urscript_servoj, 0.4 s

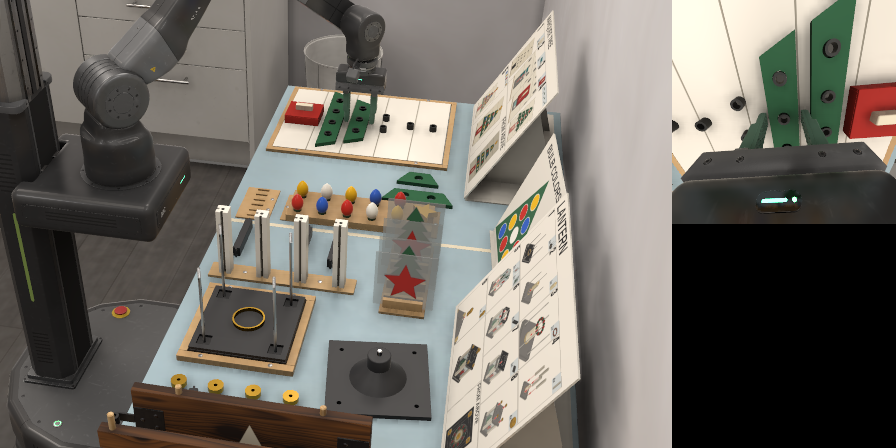R joints -44 53 75 0 52 135, 512 349 26, 0 -1 -100, -100 0 0, 48. Torso joints 433. Base. Camera 760 -1529 1041, -13 81 -57, 98 17 2
servoj([-0.7730, 0.9266, 1.3090, -0.0051, 0.9129, 2.3503])
rq_move(144)
set_torso([0.433])
set_base([0.000, 0.000, 0.0000])

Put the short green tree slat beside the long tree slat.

servoj([-0.6892, 0.8567, 1.3084, -0.0084, 0.9835, 2.0390])
